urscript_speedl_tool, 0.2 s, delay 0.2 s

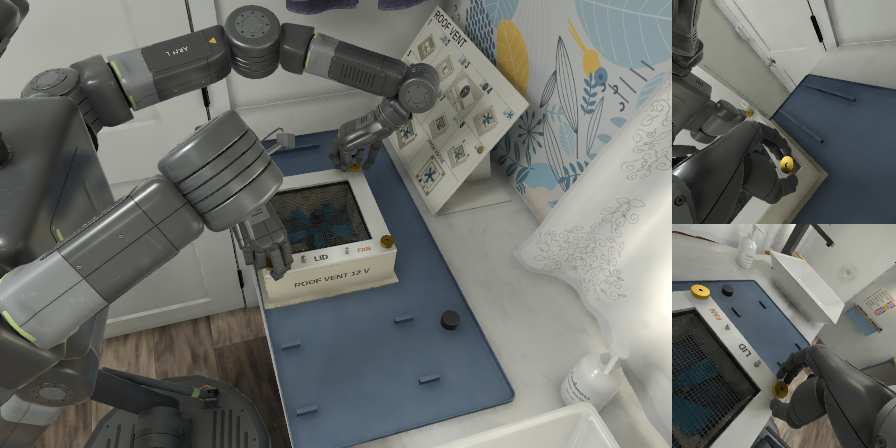R -98 710 566, 0 100 0, 54 0 -84, 29, tips 15 25 124, 24 69 125, 6 69 125, -10 41 63, -21 39 56. L 53 710 823, 0 100 -1, 100 0 -6, 29, tips 15 -25 124, 24 -69 125, 6 -69 125, -10 -39 64, -21 -39 58. Base. Camera 822, 1 74 68, 100 -2 0

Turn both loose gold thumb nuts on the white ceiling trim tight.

speedl(in_tool([0.003, 0.002, -0.005, 0.00, 0.03, -2.10]), a=5) # right
rq_move(177) # right
set_thumb([0.000, 0.000, 0.000]) # right
set_index([0.000, 0.000, 0.000]) # right
set_middle([0.000, 0.000, 0.000]) # right
set_ring([0.001, 0.001, 0.006]) # right
set_little([0.004, 0.000, 0.007]) # right
speedl(in_tool([0.000, -0.001, -0.006, -0.01, 0.01, -1.98]), a=5) # left
rq_move(175) # left
set_thumb([0.000, 0.000, 0.000]) # left
set_index([0.000, 0.000, 0.000]) # left
set_middle([0.000, 0.000, 0.000]) # left
set_ring([0.002, -0.005, 0.005]) # left
set_little([0.000, 0.000, 0.000]) # left
set_base([0.000, 0.000, 0.00])
